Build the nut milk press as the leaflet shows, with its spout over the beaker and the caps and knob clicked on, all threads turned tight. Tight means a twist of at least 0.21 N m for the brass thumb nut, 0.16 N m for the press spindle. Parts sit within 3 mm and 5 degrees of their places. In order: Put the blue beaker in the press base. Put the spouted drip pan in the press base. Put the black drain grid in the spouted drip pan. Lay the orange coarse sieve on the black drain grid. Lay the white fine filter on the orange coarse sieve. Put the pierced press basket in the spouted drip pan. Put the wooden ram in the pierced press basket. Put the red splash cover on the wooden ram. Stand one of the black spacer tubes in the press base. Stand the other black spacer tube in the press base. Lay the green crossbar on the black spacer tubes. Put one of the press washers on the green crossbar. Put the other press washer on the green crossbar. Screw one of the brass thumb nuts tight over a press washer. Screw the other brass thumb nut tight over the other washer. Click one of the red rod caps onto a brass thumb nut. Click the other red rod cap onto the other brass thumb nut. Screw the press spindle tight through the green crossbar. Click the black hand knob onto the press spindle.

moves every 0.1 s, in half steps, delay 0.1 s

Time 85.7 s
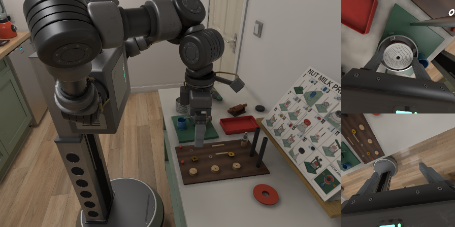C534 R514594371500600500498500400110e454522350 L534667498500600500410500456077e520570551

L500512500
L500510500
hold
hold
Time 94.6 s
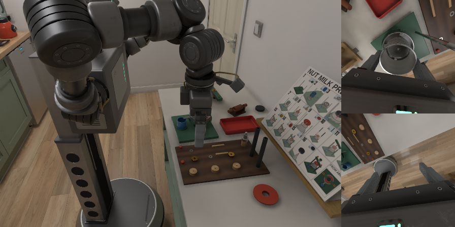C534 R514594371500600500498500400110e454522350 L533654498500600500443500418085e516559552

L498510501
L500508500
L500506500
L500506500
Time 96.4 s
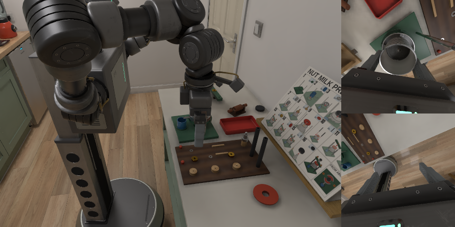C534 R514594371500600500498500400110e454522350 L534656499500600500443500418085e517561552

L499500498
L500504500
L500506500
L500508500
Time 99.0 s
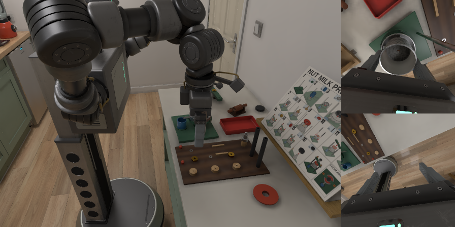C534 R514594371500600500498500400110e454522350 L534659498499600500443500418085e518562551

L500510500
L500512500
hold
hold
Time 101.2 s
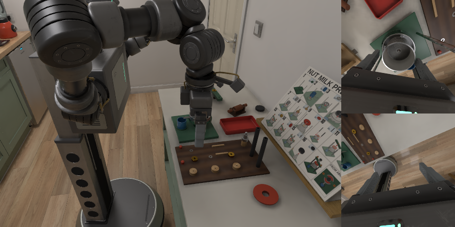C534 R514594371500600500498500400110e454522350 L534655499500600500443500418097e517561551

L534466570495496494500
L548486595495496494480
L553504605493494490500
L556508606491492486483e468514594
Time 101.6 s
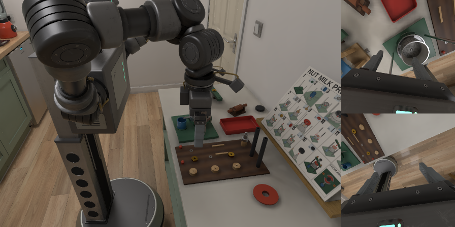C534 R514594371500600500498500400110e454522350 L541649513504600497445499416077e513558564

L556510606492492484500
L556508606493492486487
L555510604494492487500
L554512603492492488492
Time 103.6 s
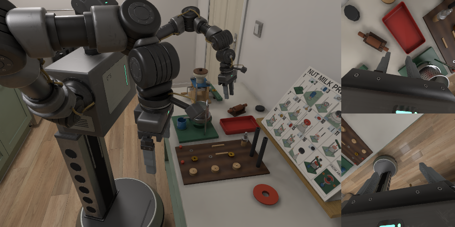C534 R486594349500600500474500404110e427522343 L575653511517597484433500426042e524567572

B500500427
B500500434
B500500443
L500500504 B500500455
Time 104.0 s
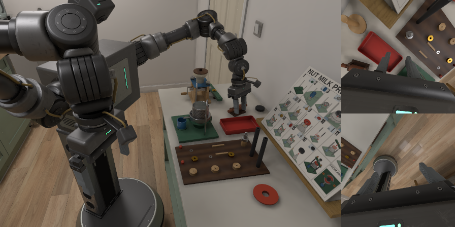C534 R460594336500600500455500411110e400522343 L579653477514597481419500441042e542567546

B500500470
R504500503 L503500505 B500500486
L503500505
hold
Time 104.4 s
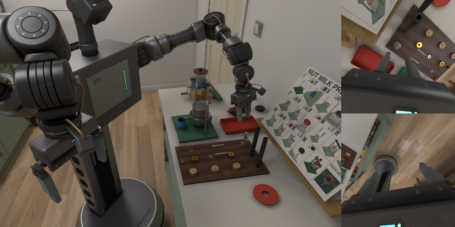C534 R450594333500600500448500415110e387522344 L579653464512597480415500447042e549567533

hold
hold
R499500498
hold
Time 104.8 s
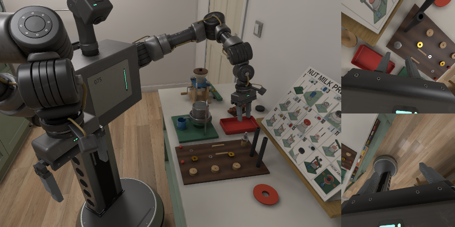C534 R450594333500600500448500415110e388522344 L580653465512597480415500447042e549567533

hold
hold
hold
hold
L522496514497498499500
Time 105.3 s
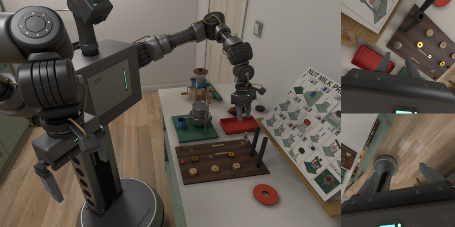C534 R451594333500600500448500415110e388522344 L580653465512597480415500447042e549567533

L550494529494496496500
L579494548490496494500
L594496557489494492500
L603500561487494491500
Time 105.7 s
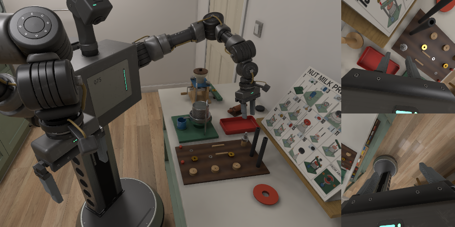C534 R451594333500600500448500415110e388522344 L590652471515596476416500446042e548569540

L603508561487492491500
L604520563487492491500e502542528
L600530560488494490500e505544515
L598540559488494490500
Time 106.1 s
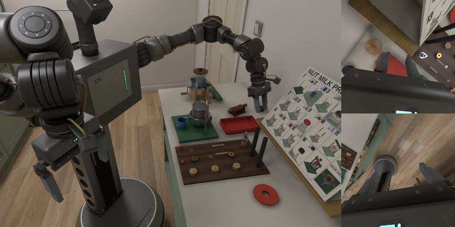C534 R450594333500600500448500415110e388522344 L607653482521593470419499442042e548574544

L591546554489494492500
L575546544492494493500
L555538531495496494500
L530522516496498495500
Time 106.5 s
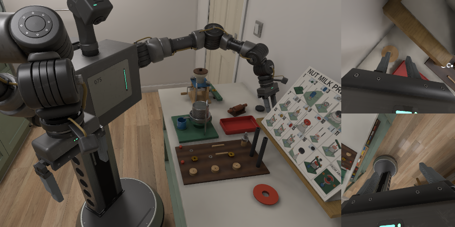C534 R451594333500600500448500415110e388522344 L625662493527590464421499439042e550583543

hold
hold
hold
hold
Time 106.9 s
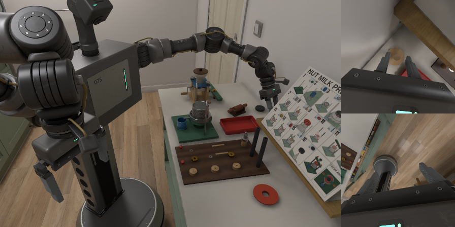C534 R451594333500600500448500415110e388522344 L629665495529588463421500438042e551586542

hold
L501500497
hold
hold
hold
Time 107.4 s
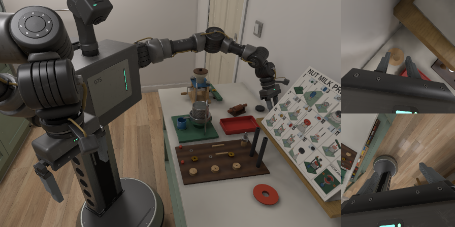C534 R451594333500600500448500415110e388522344 L629664495529588463421500438042e551586542

L500518500
L502536499500498500500
L502548499
L502546499
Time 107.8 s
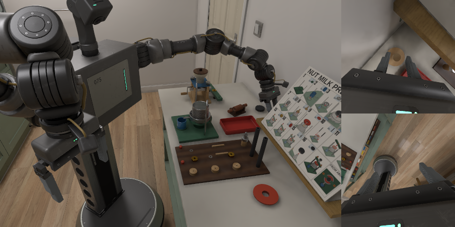C534 R450594333500600500448500415110e388522344 L629669495529588463422500438042e551588542

L500542500
L498536501
L498520501
hold
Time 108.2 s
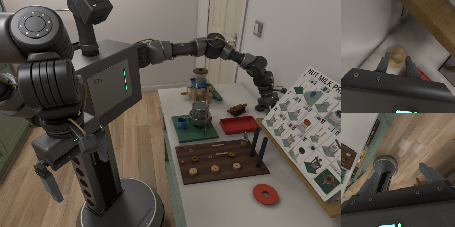C534 R451594333500600500448500415110e388522344 L629677495529588463422500438042e552593540

L500500500
hold
L500500500502500499460
L500500500502500499460
L500498500500500500460
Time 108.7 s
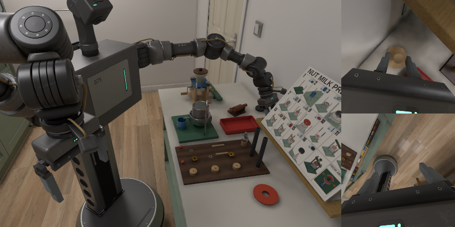C534 R451594333500600500448500415110e388522344 L629677495529588464422500438038e552593540

L500498500500500500462
hold
L500500500
hold
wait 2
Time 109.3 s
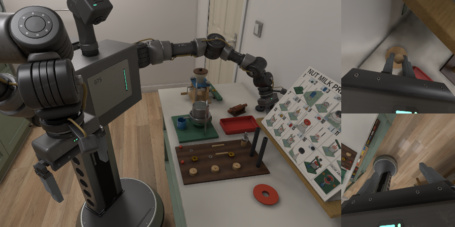C534 R451594333500600500448500415110e388522344 L629677495529588464422500438022e552593540

hold
hold
hold
L499498503
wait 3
L496474500
L487448500500504500500
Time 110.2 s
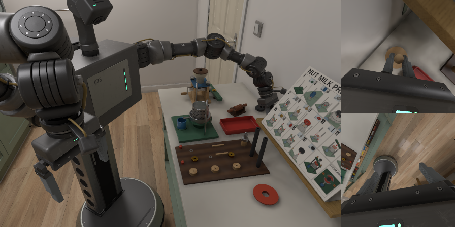C534 R451594333500600500448500415110e388522344 L629677495529588464422500438022e552593540

L458428500500520500500
L428428499500540500500
L407426501498550501500
L401426501498554501500e470460566
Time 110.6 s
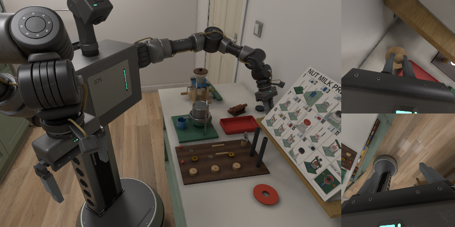C534 R451594333500600500448500415110e388522344 L620664495524588460413501451022e547583551

L396428501501554502500e471468559
L394432500501554502500e471468550
L387440501501554502500
L384448503501554502500
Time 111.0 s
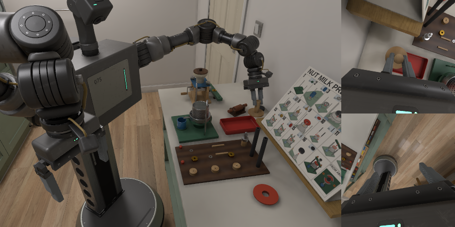C534 R451594333500600500448500415110e388522344 L602652495510588454402501480022e543578560

L380456505501556502500
L378464506499558503500
L374472506499558503500
L372478506501556502500
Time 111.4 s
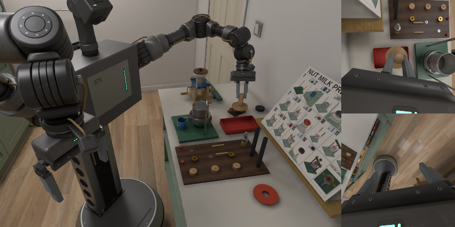C534 R451594333500600500448500415110e388522344 L580643495494589454401501516022e537575568

L372484506501556502500e481490525
L372488506501554502500
L373490508501554502500
L377492508501552502500
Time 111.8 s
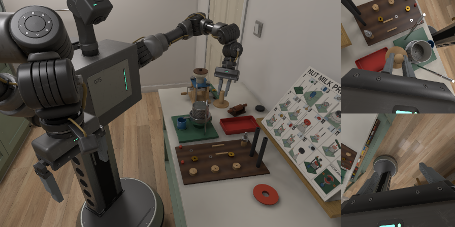C534 R451594333500600500448500415110e388522344 L556640496477589460414501550022e533573574

L397492508501544502500
L420496505499534503500
L455498504499520503500
L481498502
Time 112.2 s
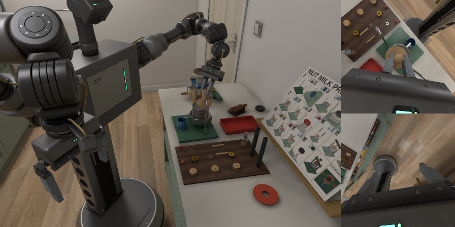C534 R450594333500600500448500415110e388522344 L535638497467589468432501573022e531573576

hold
hold
hold
L500502500502500499500
L500508500505500496500
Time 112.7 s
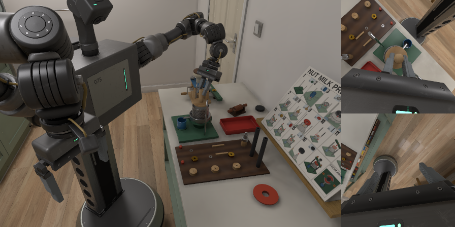C534 R451594333500600500448500415110e388522344 L533638498465588469435500576022e531573576

L502512499507500492500
L502514499507500492500
L502512499
L497510499503500496500
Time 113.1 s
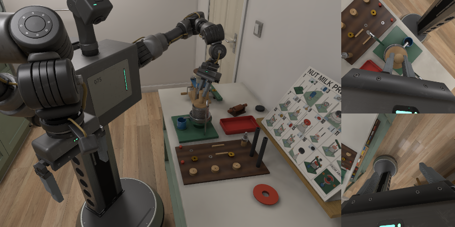C534 R451594333500600500448500415110e388522344 L533640497468591473435500576022e532573574

L496506497
L495502498500500500500
L496504497e499496498
L500508500497500504500
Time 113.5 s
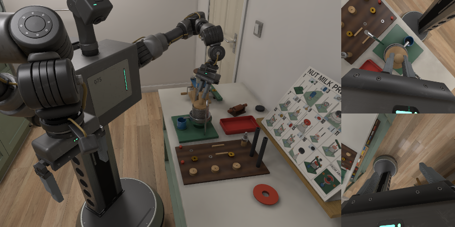C534 R451594333500600500448500415110e388522344 L533642497469591474435500576022e532572574

L504508503495500504500
L504506505493500508500
L504506505493500508500
L504504503
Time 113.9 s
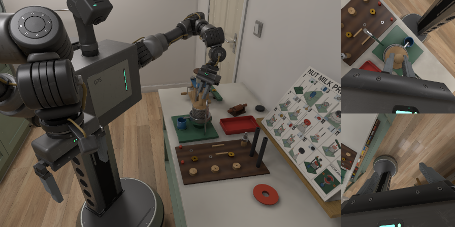C534 R451594333500600500448500415110e388522344 L533643497466590471435500576022e532574575

hold
hold
hold
hold
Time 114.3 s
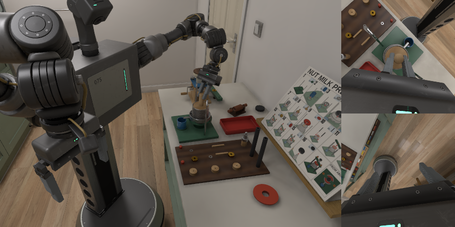C534 R451594333500600500448500415110e388522344 L534644498464588470435500576022e532575576

L498522501
L498542501
L498550501
L500540500
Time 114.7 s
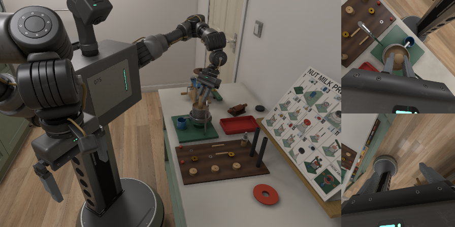C534 R450594333500600500448500415110e388522344 L533649498464588470435500576022e532576575

L500532500e505520497
L498522501
L500512500
L500504500
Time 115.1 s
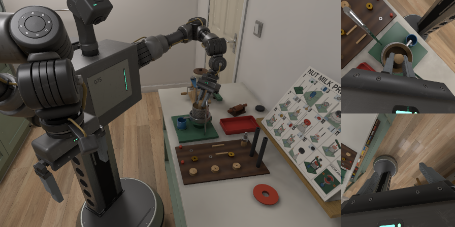C534 R451594333500600500448500415110e388522344 L533654498465588470435500576022e533580575

hold
hold
L500500500501500502512
hold
hold
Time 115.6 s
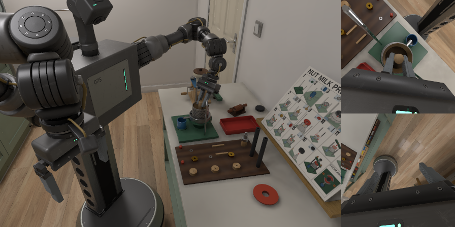C534 R451594333500600500448500415110e388522344 L533655498464588470435500576029e533580575

hold
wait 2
L500476500
L500452500499500498500
L505432491500500496500
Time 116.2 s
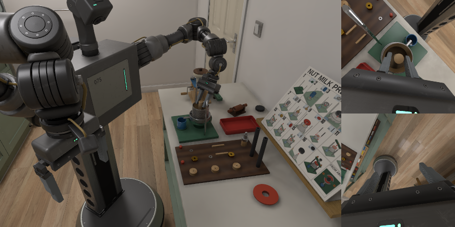C534 R451594333500600500448500415110e388522344 L533654498464588470435499576034e533580575

L508432480505500493500
L519438462515500484500
L530450448523498473505
L537454438527488469500e530414401
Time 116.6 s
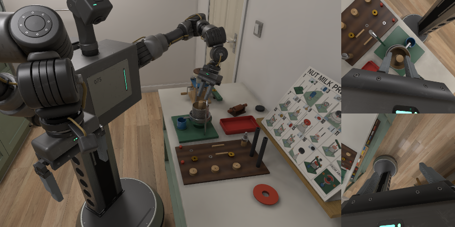C534 R450593333500600500448500415110e388522344 L535641495469591473435500576034e534573571

L537454438528476471512e520406395
L535456443528456475500e508410398
L531460449525438479505e496410400
L532460447523424484500e492422397
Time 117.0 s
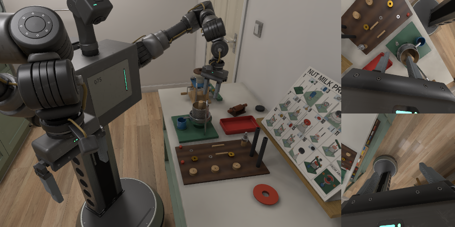C534 R450594333500600500448500415110e388522344 L543631482492599490420499561051e539552547

L533458440519418489506e489430394
L534462428513412496500e492452397
L536466418505404497507e491464404
L536478414500400500500e496484409
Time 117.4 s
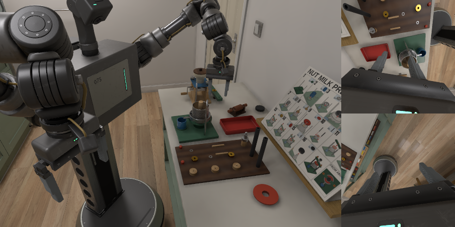C534 R450594333500600500448500415110e388522344 L550623469500600500400500509064e537541527

L537490415497400499507e502500412
L534506423498400501500e500504418
L531514432500400500505e500506427
L527522440500398500500
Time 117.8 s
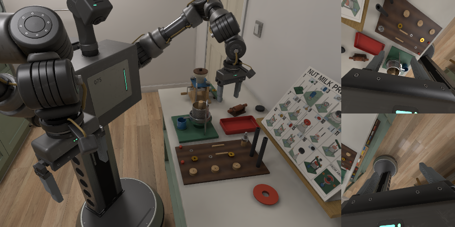C534 R451594333500600500448500415110e388522344 L556622455500600500412500452071e538541514

L521524447499400498503
L519530453499400498500e511532450
L520534455499400498503e504524449
L523542451500400500500e506534444
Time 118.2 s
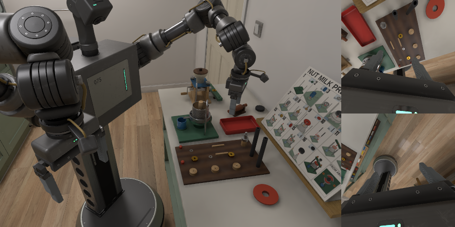C534 R451594333500600500448500415110e388522344 L561626445500600500462500408079e539545502

L523550447500400500503e510548442
L525556441500400500500e512562437
L527560440499400498504e504558431
L528562440499400498500e498560428
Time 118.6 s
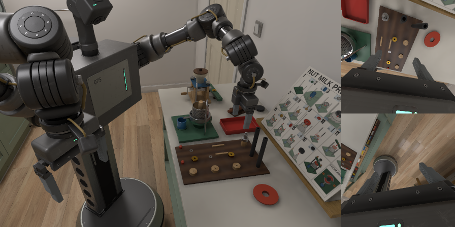C534 R450594333500600500448500415110e388522344 L566636434500600500528500404085e541554490

L528564438499400498503e491564422
L525564437500400500500e482566417
L525562437500402500503e475570417
L528560438496404500500
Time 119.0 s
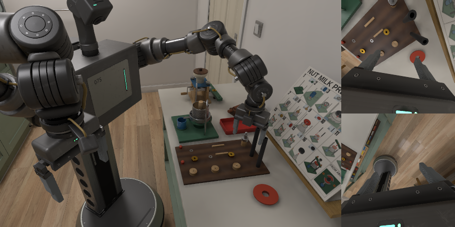C534 R451594333500600500448500415110e388522344 L572650421500600500587500450095e538570470

L527556440491408500503
L524552444480416501500
L522550445472422498500
L527546447469432495500
